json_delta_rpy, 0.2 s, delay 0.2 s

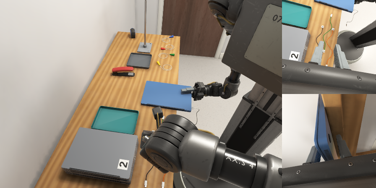R 53 -372 8, 89 -45 0, 0 0 -100, 36. L 452 -117 248, -45 -45 -77, -71 71 0, 26. Camera 696 115 794, -40 -57 -72, -82 58 0

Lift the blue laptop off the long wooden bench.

{"right": {"position": {"x": -0.1, "y": 0.0, "z": 0.0}, "grip": 0.00}}
